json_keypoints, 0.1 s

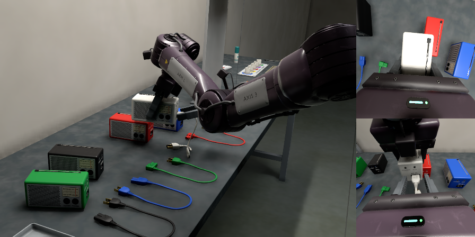R 634 298 917, 44 83 -34, 88 -47 0, 46. L 667 380 922, 19 36 -91, 88 -47 0, 60. Camera -464 658 1319, 90 -28 -34, -28 -96 5
{"right": {"points": [580.9, 198.3, 958.0, 604.5, 313.5, 917.2, 662.8, 282.7, 917.3]}, "left": {"points": [643.9, 337.1, 1031.2, 702.0, 361.3, 921.5, 631.5, 399.0, 921.6]}}

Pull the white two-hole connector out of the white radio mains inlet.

{"right": {"points": [580.8, 198.0, 957.7, 622.2, 303.8, 917.0, 645.1, 291.6, 917.0]}, "left": {"points": [643.8, 337.0, 1032.2, 697.3, 363.6, 922.5, 635.8, 396.5, 922.6]}}
